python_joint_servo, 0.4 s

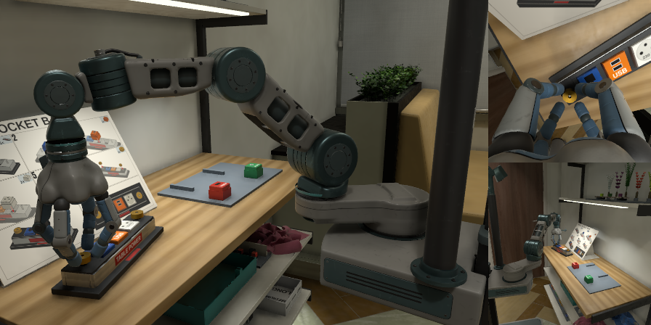R joints -36 -25 41 59 0 80 -155, 437 521 75, 0 0 -100, -81 -58 0, 34, tips 0 -27 157, 27 0 158, 0 26 157, -27 0 158. Torso joints 517. Base. Camera -160 871 392, 56 -78 -26, -82 -58 -2
arm.servo_j([-0.624, -0.428, 0.717, 1.033, -0.001, 1.391, -2.714])
arm.gripper.move(0.034)
arm.move_thumb(0.000, -0.027, 0.157)
arm.move_index(0.027, 0.000, 0.158)
arm.move_middle(0.000, 0.026, 0.157)
arm.move_ring(-0.027, 0.000, 0.158)
torso.move(0.517)
base.move(0.000, 0.000, 0.000)

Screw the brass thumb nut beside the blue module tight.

arm.servo_j([-0.616, -0.435, 0.718, 1.055, -0.008, 1.363, -2.705])
arm.gripper.move(0.025)
arm.move_thumb(0.000, -0.023, 0.157)
arm.move_index(0.021, 0.000, 0.158)
arm.move_middle(0.000, 0.021, 0.157)
arm.move_ring(-0.022, 0.000, 0.158)
